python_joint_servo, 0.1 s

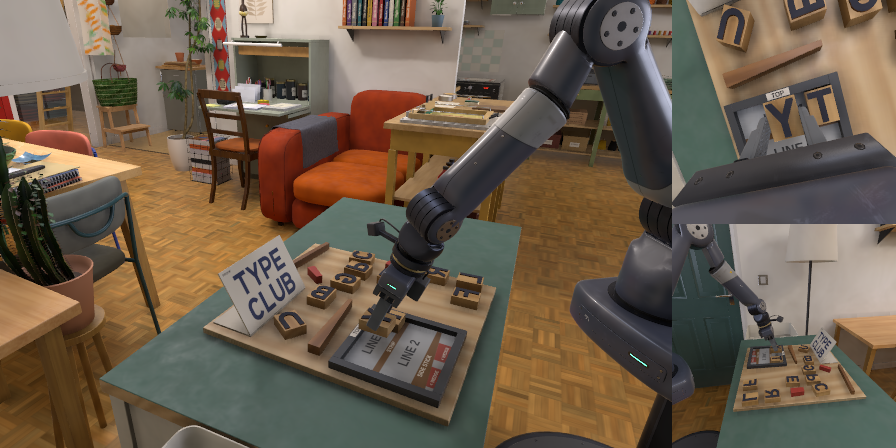R joints 6 45 94 -26 26 55, 554 -98 77, 27 -22 -94, -63 -77 0, 43. Torso joints 507. Base. Camera 781 550 540, -20 -90 -39, -98 21 2
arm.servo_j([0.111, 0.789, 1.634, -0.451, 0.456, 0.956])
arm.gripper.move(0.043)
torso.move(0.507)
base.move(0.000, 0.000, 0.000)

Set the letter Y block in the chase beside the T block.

arm.servo_j([0.110, 0.801, 1.632, -0.460, 0.448, 0.967])
arm.gripper.move(0.033)
